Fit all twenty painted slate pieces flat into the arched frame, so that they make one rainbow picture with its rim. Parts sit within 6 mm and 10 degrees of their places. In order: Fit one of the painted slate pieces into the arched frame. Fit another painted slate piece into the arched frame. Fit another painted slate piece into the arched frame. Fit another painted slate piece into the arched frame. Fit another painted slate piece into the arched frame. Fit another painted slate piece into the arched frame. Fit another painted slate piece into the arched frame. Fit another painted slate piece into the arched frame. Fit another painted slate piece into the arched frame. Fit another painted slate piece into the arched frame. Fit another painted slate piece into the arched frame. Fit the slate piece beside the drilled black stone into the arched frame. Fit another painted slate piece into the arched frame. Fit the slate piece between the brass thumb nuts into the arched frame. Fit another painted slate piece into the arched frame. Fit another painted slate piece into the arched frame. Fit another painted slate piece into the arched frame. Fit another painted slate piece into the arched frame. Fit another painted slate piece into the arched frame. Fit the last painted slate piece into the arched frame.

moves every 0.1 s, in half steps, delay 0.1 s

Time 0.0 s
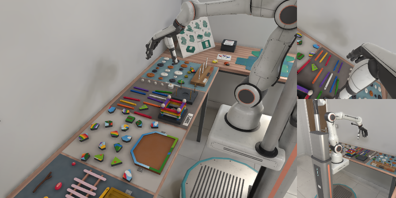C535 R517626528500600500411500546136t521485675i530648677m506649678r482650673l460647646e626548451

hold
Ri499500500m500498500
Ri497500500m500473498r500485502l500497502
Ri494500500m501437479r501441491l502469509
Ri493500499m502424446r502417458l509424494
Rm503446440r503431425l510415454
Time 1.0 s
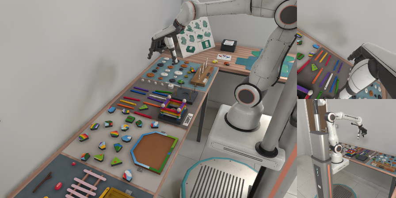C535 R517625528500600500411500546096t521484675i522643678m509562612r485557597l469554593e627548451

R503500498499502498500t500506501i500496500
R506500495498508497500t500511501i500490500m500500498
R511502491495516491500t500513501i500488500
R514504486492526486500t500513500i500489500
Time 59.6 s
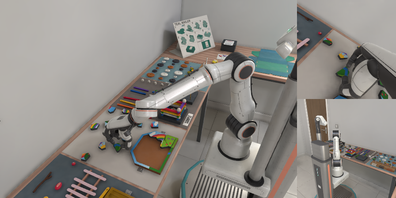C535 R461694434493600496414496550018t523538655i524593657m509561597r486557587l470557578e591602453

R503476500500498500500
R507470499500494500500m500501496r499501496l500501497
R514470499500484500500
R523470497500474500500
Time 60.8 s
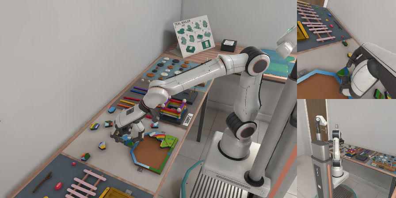C535 R475685430498600496400498495019t523538655i525593657m509564589r486560579l469560572e608598459

R531498494499464498500
R533498494499464498500
R535498493499462498500
R535496493500462497500
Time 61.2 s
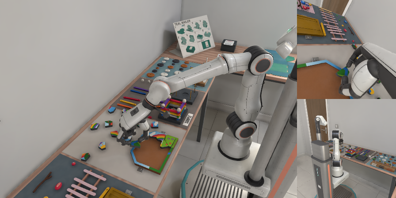C535 R482686429499600496405498468019t523538655i525593657m509564589r486560579l469560572e612598460

R538498493500458497500
R541498493500454500500
R544500491500450500500
R548500490500448497500
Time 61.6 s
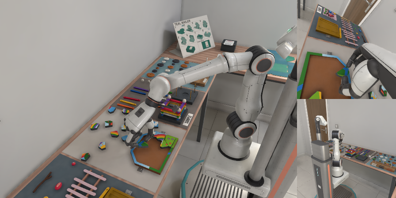C535 R490685427500600498420499440019t523538655i525593657m509564589r486560579l469560572e613598460

R551500490502444496500
R554498488502438499500
R557498488502438499500
R557498488502438496500
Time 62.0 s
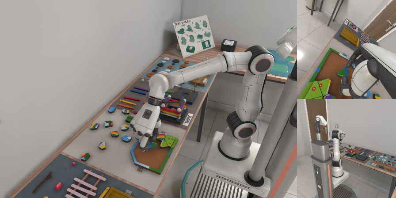C535 R500685425500600501452500412019t523538655i525593657m509564589r486560579l469560572e612598460

R553500489502442496500
R547504491500448497500
R538506493500460497500
R525512496500474497500
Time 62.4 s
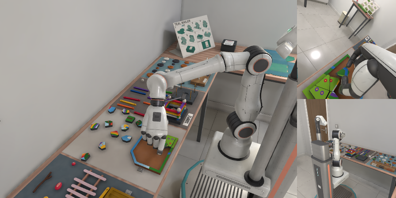C535 R511686422498600502494502400019t523538655i525593657m509564589r486560579l469560572e610598460

R514512499502484496500
hold
hold
hold
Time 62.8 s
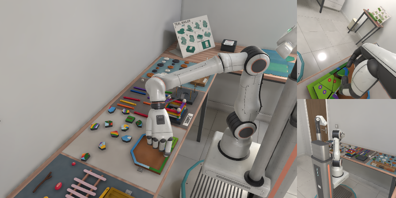C535 R515688422499600503507503400019t523538655i525593657m509564589r486560579l469560572e608598460

hold
R503508500
R504514502
R504516502501500502500t503511496r500501500
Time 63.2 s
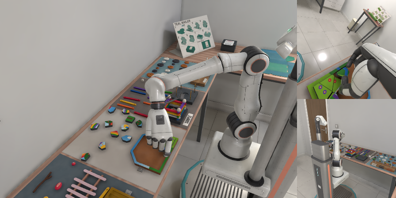C535 R515688422499600503507503400019t523538655i525593657m509564589r486560579l469560572e607598460

R502512503
R505508503
R507504505t502508497i501492497
R507502505t500503499i500497499
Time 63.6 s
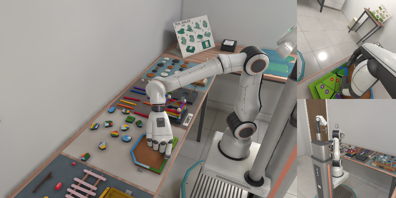C535 R515692422499600504507504400019t524538655i525593657m509564589r486561580l469560572e607598460

R504502502t500499500i500501500
Rt500498500i500502500
Rt500497500i500503500
Rt500497500i500503500
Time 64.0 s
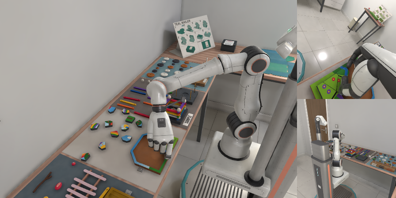C535 R516692422499600504507504400020t523537655i524594657m509564589r486561580l469560572e608598460

Rt500496501
hold
Rt500497501i500501500
Rt500497500
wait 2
R501490502
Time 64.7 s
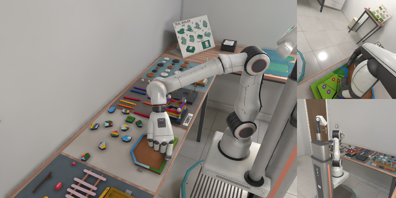C535 R516692422499600504507504400026t523533654i524598657m509564589r486561580l469560572e608598460

R500480503t500498501
R488472504498504501500t500501501i499501500m500499505r500499502l500499502
R472472507499508498500t500502500m500499508r500499506l501497507
R447478511498514497500m500499508r500498505l501498505
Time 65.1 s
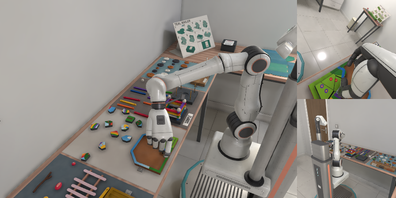C535 R514688423499600503505503400027t523532655i524598657m509563592r486560581l469559574e608598460

R420486515498522497500t500502499m500500508r500498509l501498507
R400494518499528498500m500499507l501499506
R389498521497532500500m500499506r500499507l501499505
R385500522497532500500i500500499m500499504r500500503
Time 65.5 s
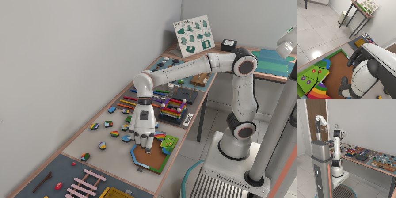C535 R496685426502600502488502401024t523534654i523599657m509562603r486558591l470556583e596600460

R382500522497534500500r500499502l500500501
R379500521496534501500
R385498522494534502500
R388502522497534502500
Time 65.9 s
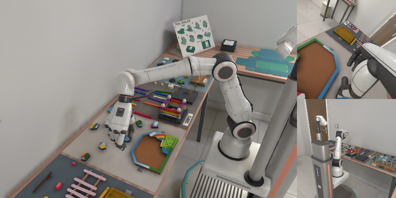C535 R470686430505600498463500407024t523535654i524599656m509562605r486557594l469556584e578606461

R394508520497532502500
R408516516497526505500
R426520513497522505500
R449518510498516504500
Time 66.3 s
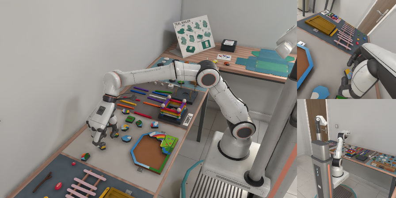C535 R448688434505600494444498417024t523535654i524599656m509562605r486557594l469556584e563615463

R471514505500508503500
R488506501501504504500
hold
hold
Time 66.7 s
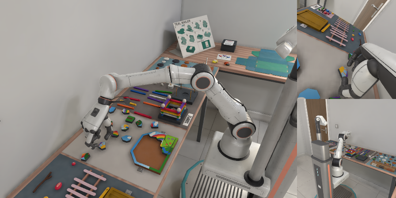C535 R442691435504600494439498421024t523535654i524599656m509562605r486557594l469556584e558619463

hold
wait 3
R503496500
hold
hold
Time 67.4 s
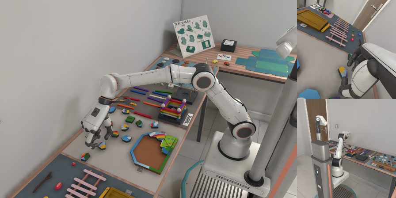C535 R442691435503600494439497421024t523535654i524599656m509562605r486557594l469556584e558618463

hold
R501506502
R501514502
R504514502
R503508500t501503500i500498500
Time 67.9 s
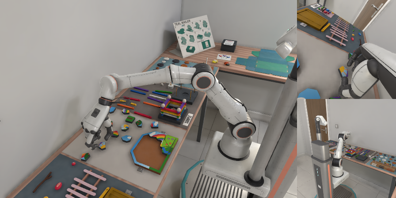C535 R442693435503600494439497421024t523535654i524599656m509562605r486557594l469556584e558619463

R503502500t501506500i501496500
R503502500i501496500
Ri500496500
Ri500496500
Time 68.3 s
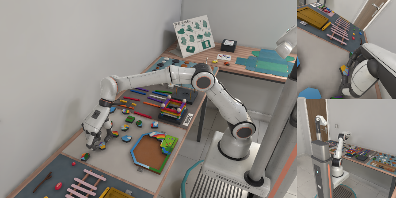C535 R442694435503600494439497421017t524539654i524595656m509562605r486557594l469556584e558619463

Rt500498500i500499500
Rt500503498i501495498m500500497r500501497l501500498
Rt500507497i501492496m500499495r500500496l501501496
Rt501510497i502489496r500500496
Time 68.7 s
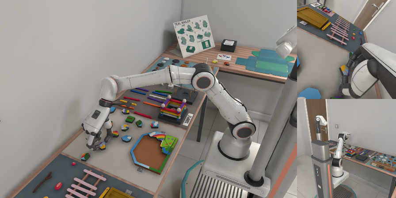C535 R442694435503600494439497421017t524539654i524594656m509562604r486557592l470556583e558619463

R503496500m500500495r500500496l501501496
R503488500m500500495r500500496l501501497
R503480500t500511496r500501496l500501497
R514472502500504500500m500500496r499501496l500501497
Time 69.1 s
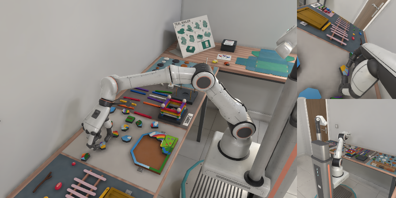C535 R442693435503600494439497421017t525539655i525593656m509561597r486557587l470557578e558619463

R531470501500506500500m500500496r499501496l500501497
R560468501500512500500
R584470503502518499500m500501496r500501497l500501497
R604476502503522498500
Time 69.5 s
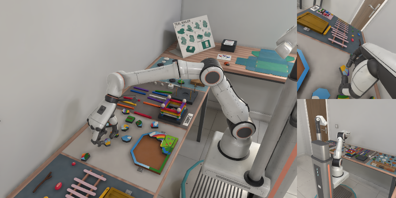C535 R451687435503600494433497426017t525539655i525593656m509561593r486558583l469559575e567612463

R612488503503524495500m500502498r500502498
R619496503503524495500
R624496502503526495500
R624496502503526495500m500501499r499502499
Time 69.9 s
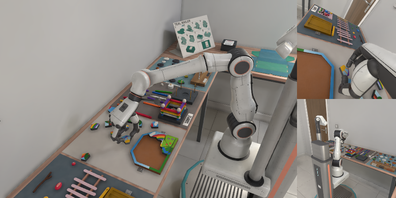C535 R476685436504600494420500439018t525539655i525593656m509563590r486560580l469559573e594600461

R618498504503524495500
R609500503502522493500
R591500502502518493500
R565506502502512493500
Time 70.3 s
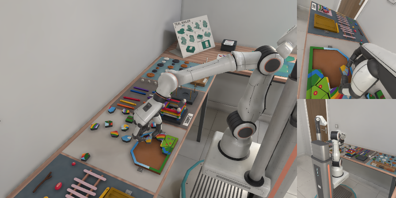C535 R500686436505600495411502455018t525539655i525593656m509564589r485561580l469559573e622598461

R540510502502508496500
R518508501
hold
R501500502
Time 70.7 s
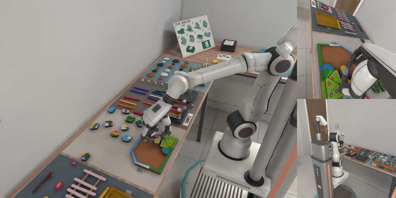C535 R508687436506600495408503460018t525539655i525593656m509564589r485561580l469559573e633599461

hold
hold
hold
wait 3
R500508500
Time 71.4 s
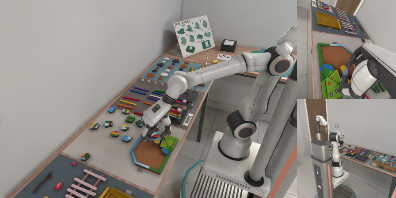C535 R508687436506600495408504460018t525539655i525593656m509564589r485561580l469559573e632599461

R500514500503498500500
R501516502
R504514502
R506510501
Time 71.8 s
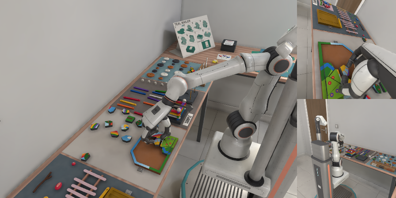C535 R508690436506600497409505459018t525539655i525593656m509564589r485561580l469559573e632599461

R507504502t500508497i501492497
R507502502t500503499i500497499
Rt500499500i500501500
Rt500498500i500502500
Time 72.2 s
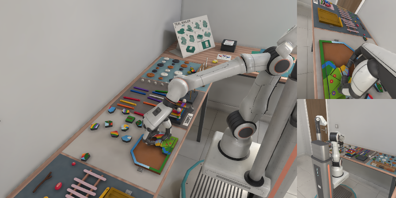C535 R509692436506600496409504459018t525539655i524593656m509564589r485561580l469559573e632599461

Rt500497500i500503500
Rt499497500i499504500m500499505r500498503l501498503
Rm500499508r501496505l501497504
Rm500499508r500497509l501497508
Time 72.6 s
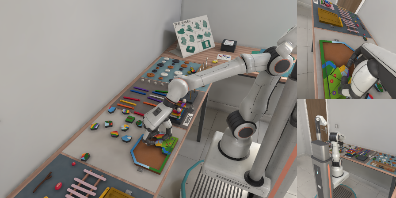C535 R509692436506600497409504459022t524536655i524596657m509564590r485560580l469559573e632599461

Rm500500509r500499507
Rm500499508r500500504l501499505
R501492502r500500503
R500482500t500501500m500500503r500500504l500500503
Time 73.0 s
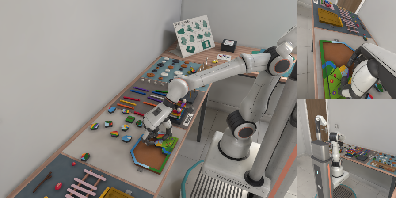C535 R509692436506600497409504459023t524535655i524598656m509562602r486557589l470556581e632599461

R492474503t500504499i500497499m500500501r500500503l500500502
R481472508t500502500i500498500m500500501r500500502l500500502
R457478516498500501500t500502499i500498499m499500500l501500500
R432486523498500504500t500500501i500500501m500500501l501500500
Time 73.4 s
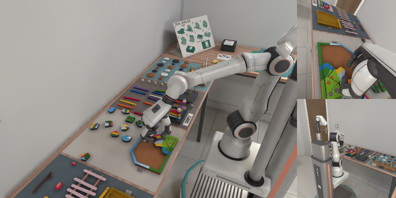C535 R507687437506600496409504459020t524537654i524596656m509562605r486557593l469555584e632599461

R410494531498500504500
R398498535498500504500t500499500
R392500537497500505500
R394500537498502507500
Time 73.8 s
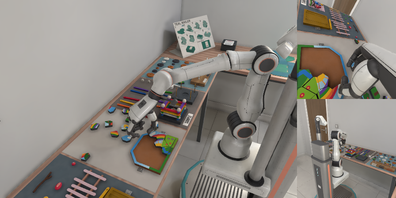C535 R489685443505600495409502459020t524537655i524596657m509562606r486557593l470555584e614598461

R396504536498502507500i500500499
R401508532498500507500
R414514530
R432518523499502506500
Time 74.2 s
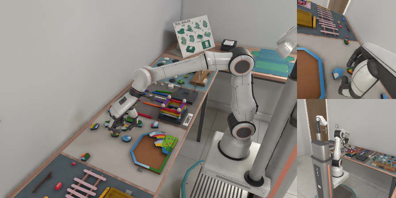C535 R466687450503600493409500459020t524537654i524596656m509562606r486557593l470555584e592601463

R457518516499502506500
R475514510
R491506505499500506500
hold
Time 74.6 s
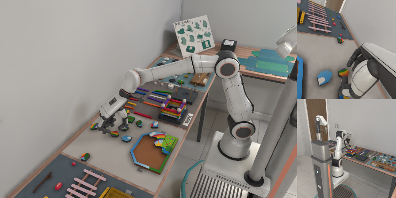C535 R454691454501600493409498459020t524537654i524596656m509562606r486557593l470555584e582604465

hold
hold
hold
hold
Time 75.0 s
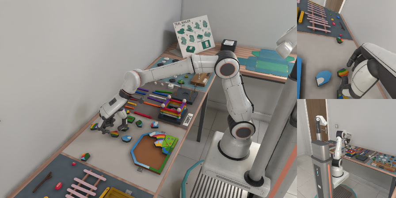C535 R454691454499600493409496459020t524537654i524596656m509562606r486557593l470555584e582604465

R503496500
hold
R503496500
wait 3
R503506500
R503514500
R503514500
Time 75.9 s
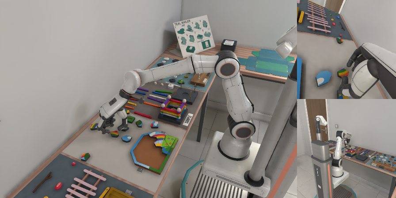C535 R454691454499600493409496459020t524537654i524596656m509562606r486557593l470555584e582604465

R503510500t500503500i500498500
R503504500t501505500i501495500
hold
R503498500i500495500
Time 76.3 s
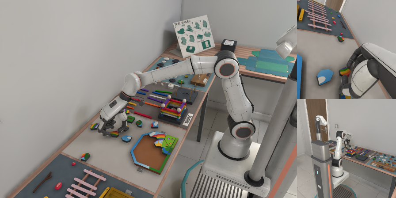C535 R454694454500600493409497459017t524539654i524594656m509562606r486557593l470555584e582605465

Rt500502500i500496500
Rt500498500i500499500m500500499
Rt500502499i501495498m500500497r500500498l500501498
Rt500506497i501492496m500499495r500500496l501500496
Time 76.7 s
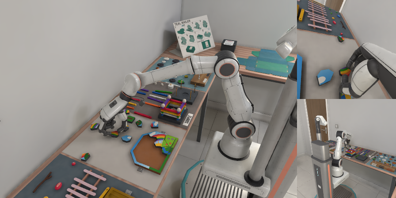C535 R454694454499600493409496459014t524541655i524591657m509562606r486557593l470555584e582604465

Rt501511497i502489496m500500495r500500496l501501496
R501496502m500500495r500500496l501501496
R501490502m500500495r500500496l501501496
R503482500t501511496m500500496r500501496
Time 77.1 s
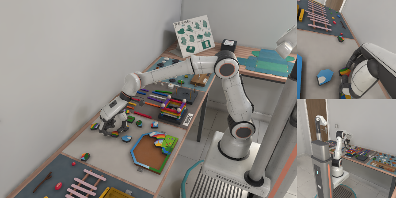C535 R454694454499600493409497459014t524541655i525590657m509562599r486557589l470556580e582605465

R507472499500498500500m500500496r500501496l500501497
R515468496500494500500m500500496r499501496l500501497
R529468492500484500500m500500496r499501496l500501497
R544470488500472497500m500501496l500501497
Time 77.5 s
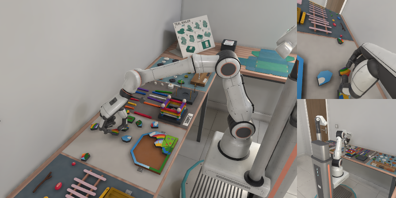C535 R455689454500600493410497458013t525541655i525590657m509562594r486558584l470558575e583604465

R565478482502460496500r500502498l500501498
R583488476501450494500
R595496471501444494500m500501499r500502498l500501499
R597498472501440494500
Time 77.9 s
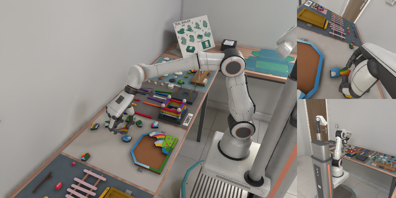C535 R469685450503600495425499434014t525541655i525590657m509563590r486560581l469559573e588602464

R599498470502440493500
R595498471502442493500
R583500476502450493500
R569504478502458493500
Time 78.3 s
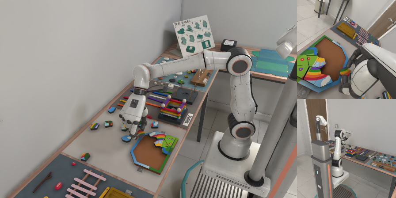C535 R489685444506600500460502408014t525541655i525590657m509564589r486561579l469560572e594600463

R552508485502470493500
R531512491501482494500
R516510495499490496500
hold
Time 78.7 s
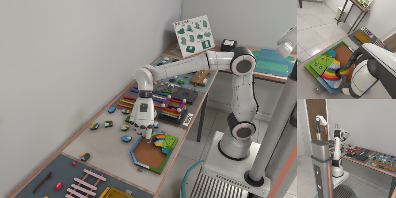C535 R500687440508600503482505402014t525541655i525590657m509564589r486561579l469560572e596600462

hold
R501498502
hold
hold
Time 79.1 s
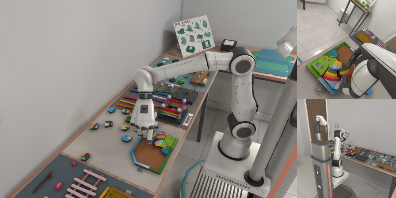C535 R501688440509600503484505401014t525541655i525590657m509564589r486561579l469560572e596600462

hold
R502500503
hold
R501498502
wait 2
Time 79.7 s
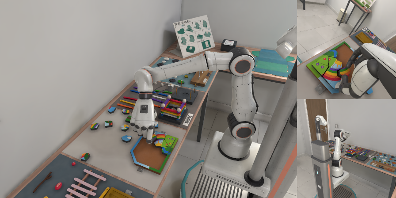C535 R501688440509600503484505401014t525541655i525590657m509564589r486561579l469560572e595600462

R501506502
R501514502500502497500
R503516500
R503512500500500500500
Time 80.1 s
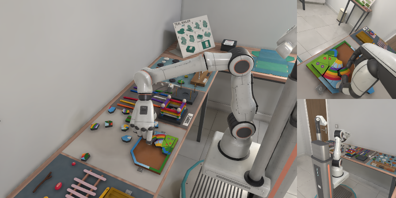C535 R501690440511599503483505402014t525541655i525590657m509564589r486561579l469560572e595600462

R506508501
R508504501t501509497i501492497
R508502501t500503499i500497499
Rt500499500i500501500
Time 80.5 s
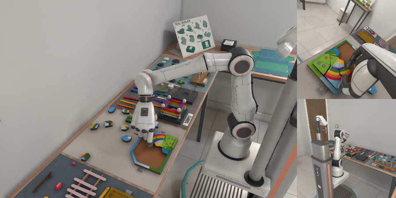C535 R502692440511599503483505402014t525541655i525590657m509564589r486561579l469560572e595600462

R501500502t500498500
R501500502t500497500i500502500
Rt500496500i500503500
Ri500503500
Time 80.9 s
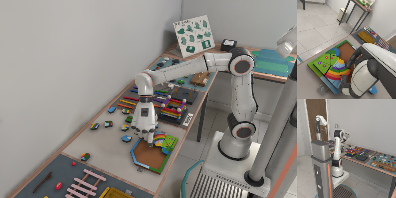C535 R502692440510599503483505402016t525539655i525591657m509564589r486561579l469560572e595600462

Rt500496501
Rt499497501
R501498502t499497501
R501490502
R501482502t499496500i499503500m500500501r500500501l500500501
